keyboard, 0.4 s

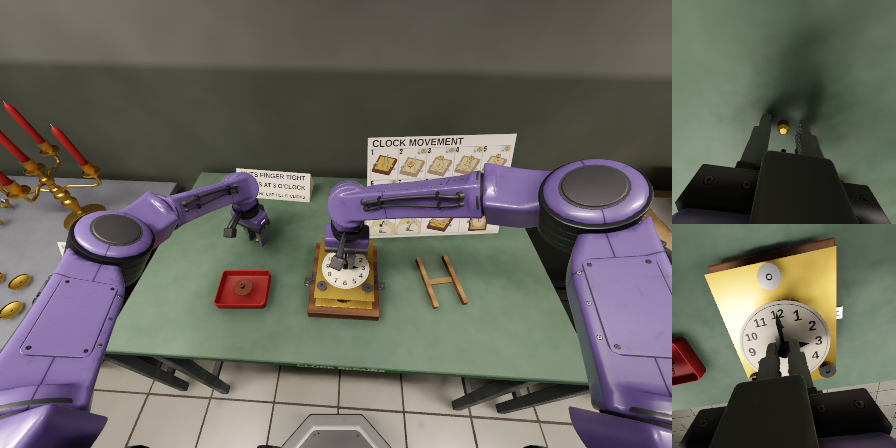R 24 584 366, 0 100 0, 100 0 -7, 15. L -242 681 513, 0 100 0, 88 0 -48, 34. Base. Head 0 50. Camera 696, 0 77 64, 100 0 0

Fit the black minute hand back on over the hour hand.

R> r1 s1 z35 L> w1 x34
